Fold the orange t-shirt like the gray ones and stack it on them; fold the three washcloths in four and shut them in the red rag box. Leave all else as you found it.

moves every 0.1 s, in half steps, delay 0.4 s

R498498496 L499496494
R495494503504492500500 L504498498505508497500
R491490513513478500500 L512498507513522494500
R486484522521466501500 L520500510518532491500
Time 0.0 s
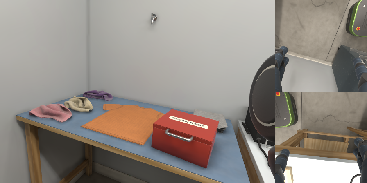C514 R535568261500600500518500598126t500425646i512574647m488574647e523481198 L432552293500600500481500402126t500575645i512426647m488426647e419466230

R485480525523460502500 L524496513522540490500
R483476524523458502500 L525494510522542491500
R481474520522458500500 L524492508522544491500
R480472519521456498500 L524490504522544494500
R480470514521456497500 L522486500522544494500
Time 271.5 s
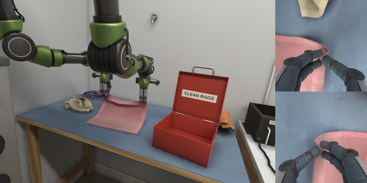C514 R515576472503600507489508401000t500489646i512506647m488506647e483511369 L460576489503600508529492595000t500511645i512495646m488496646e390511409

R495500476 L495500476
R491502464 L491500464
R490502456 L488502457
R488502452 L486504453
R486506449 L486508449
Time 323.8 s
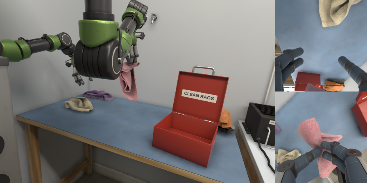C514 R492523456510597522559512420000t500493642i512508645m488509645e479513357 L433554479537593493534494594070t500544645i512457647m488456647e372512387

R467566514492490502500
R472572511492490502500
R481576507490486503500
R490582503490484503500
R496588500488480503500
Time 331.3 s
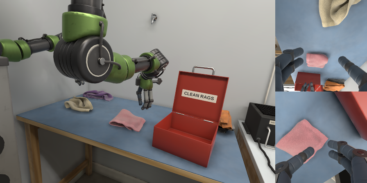C514 R512572438500600509546508412025t500478645i512520646m488521646e473513345 L433554479537593493534494594070t500544645i512457647m488456647e372512387

R484578503
R487572502
R490564503
R494554501
R496538500
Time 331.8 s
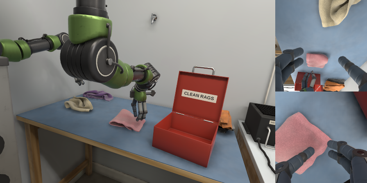C514 R507589439501600503547502412026t500478645i512521646m488521647e476513348 L433554479537593493534494594070t500544645i512457647m488456647e372512387

hold
hold
Rm500500499
hold
hold
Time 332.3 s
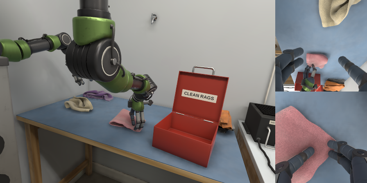C514 R506598440501600504547503412026t500478645i512521646m488521647e477513351 L433554479537593493534494594070t500544645i512457647m488456647e372512387

R500506496505498502500
R500504496512498505500
Rt500498501
R500504496506500504500
Rm500500501
Rt500498501
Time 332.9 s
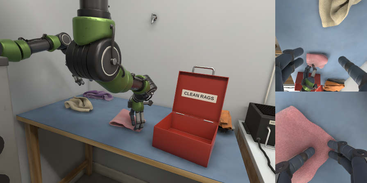C514 R506599440500600505547505412025t500479645i512521646m488521646e477513350 L433554479537593493534494594070t500544645i512457647m488456647e373512387

Ri500500501
Rt500498501
Rt500503501i500497501m500497501
Rt500505500i500495500m500496500
Rt500506500i500494500m500495500
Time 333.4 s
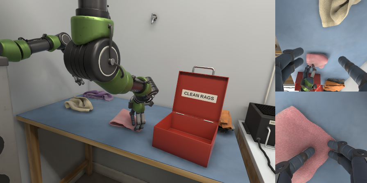C514 R506599440498600509547509412025t500478646i512521647m488521646e476513350 L433554479537593493534494594070t500544645i512457647m488456647e373512387

Rt500506500i500494500m500495500
Rt500506500i500495500m500496500
Rt500506500i500495500m500496501
Rt500506500i500495500m500496501
Rt500506499i500495500m500496500
Rt500506499i500495500m500495500
Rt500506499i500495500m500495500
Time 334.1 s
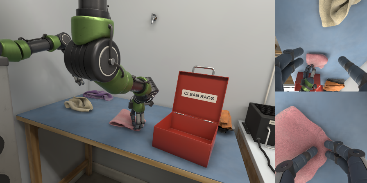C514 R506599440498600509547509412011t500486646i512513647m488514646e476513350 L433554479537593493534494594070t500544645i512457647m488456647e373512387

Rt500506500i500494500m500495500
Rt500501500i500494500m500495500
Ri500493499m500494500
Ri500493498m500493499
Rt500504498i500496498m500495499
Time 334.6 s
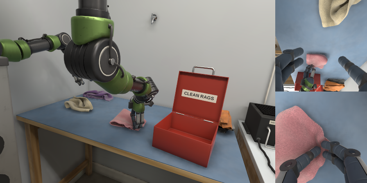C514 R506599440498600509547509412000t500491647i512508648m488508647e476513350 L433554479537593493534494594070t500544645i512457647m488456647e373512387

Rt500513494i500490495m500492496
Rt500522489i500483491m500485492
Rt500528484i500478488m500480489
hold
hold
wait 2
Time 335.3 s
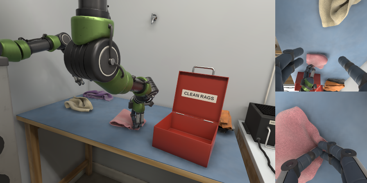C514 R506599440498600509547509412000t500495645i512503646m488502646e476513350 L433554479537593493534494594070t500544645i512457647m488456647e373512387

R496492497
R497482499
R496470502
R495462504t500519488m500485491
R496460506
R496464506
hold
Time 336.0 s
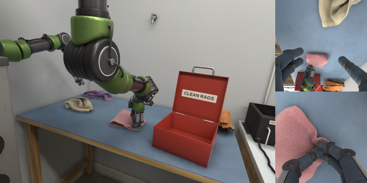C514 R506597440498600509547509412000t500498643i512500645m488501645e476513349 L433554479537593493534494594070t500544645i512457647m488456647e372512387

R498486501
Rt500516491i500487493m500488493
hold
hold
Rt500514492i500489493m500489494
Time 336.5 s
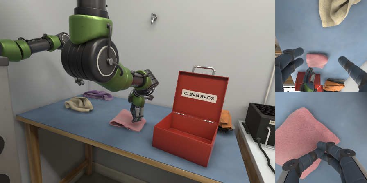C514 R506591441498600509547509412000t500498643i512500645m488500645e475513348 L433554479537593493534494594070t500544645i512457647m488456647e372512387

Rt500509495i500493496m500493496
Rt500504498i500497498m500497499
Rt500498500i500501500m500502500
R500500500500502500500t500498501i500502501m500502501
R502500499500508500500t500494501i500506501m500506501
R503500496498514501500t500486501i500515501m500514501
R505500496498522501500t500481501i500515500m500519501
R505500496496528500500i500516500
R505500496496532500500
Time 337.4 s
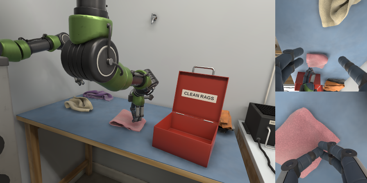C514 R506591442498600509546509412000t500495644i512504646m488504646e475513348 L433554479537593493534494594070t500544645i512457647m488456647e372512387

R504502494496534500500
R504504494496538500500m500501500
R505506496494540501500i500501500
R505506497494542501500t500501501i500499500m500499500
R505508497494540501500
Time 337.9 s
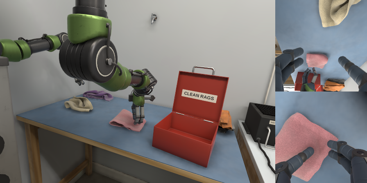C514 R507591441499600507529507404029t500476645i512522647m488523647e475513346 L433554479537593493534494594070t500544645i512457647m488456647e372512387

R505508497496540500500
R505510497496538500500
R505516496496530500500
R503524496497522499500
R503530496498516501500
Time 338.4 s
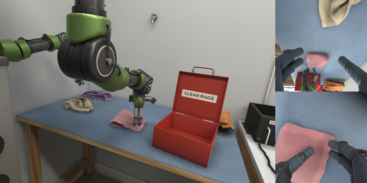C514 R508593440500600502501502400028t500477646i512522647m488522647e475513346 L433554479537593493534494594070t500544645i512457647m488456647e372512387

R501532497500512500500
R501524497
hold
hold
hold
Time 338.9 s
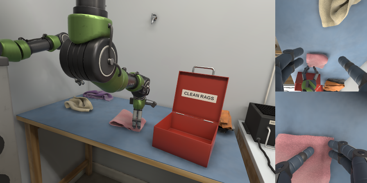C514 R509598440500600500485500401028t500477646i512522647m488522647e475513347 L433554479537593493534494594070t500544645i512457647m488456647e372512387

hold
Rt500499500
Rt500504500i500496500m500495500
Rt500505500i500495500m500494500
Rt500505500
Rt500505500i500495500m500494500
Rt500505500i500495500m500495500
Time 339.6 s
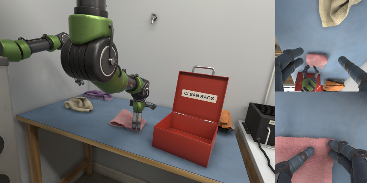C514 R509599440500600501483500401028t500477646i512522647m488522647e476513347 L433554479537593493534494594070t500544645i512457647m488456647e373512387

Rt500505500i500495500m500495500
Rt500505500i500495500m500495500
Rt500506500i500495500m500495500
Rt500506500i500495500m500495500
Rt500506500i500495500m500494500
